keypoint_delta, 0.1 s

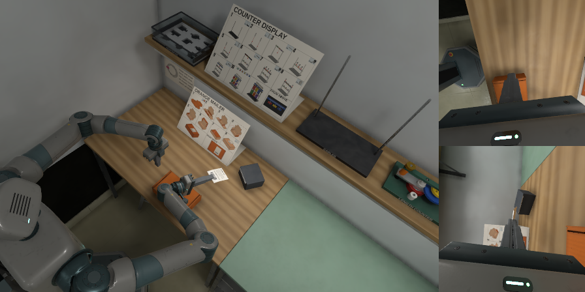R 101 1327 717, 85 22 48, -19 98 -11, 0. L -180 1339 790, 0 100 0, 63 0 78, 0. Base. Camera 2308, 9 82 57, 99 -11 0

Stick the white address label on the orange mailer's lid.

R444506458482501524485492525 L500500500 B500500500
